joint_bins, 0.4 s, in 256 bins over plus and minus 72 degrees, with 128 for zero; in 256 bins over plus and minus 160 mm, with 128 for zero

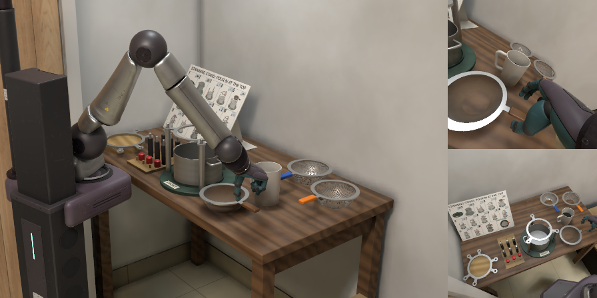R joints 73 36 12 108 64 33 -100, 378 -350 97, 11 18 -98, 96 -26 6, 56, tips 15 11 124, 24 82 126, 7 82 126, -10 41 66, -22 39 60. Torso joints 609. Base. Camera -1103 -1334 937, 75 55 -36, 59 -81 1

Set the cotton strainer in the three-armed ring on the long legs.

128 128 128 128 128 127 128 151 128 128 128 128 128 128 128 128 128 128 128 128 128 128 128 128 128 128 128
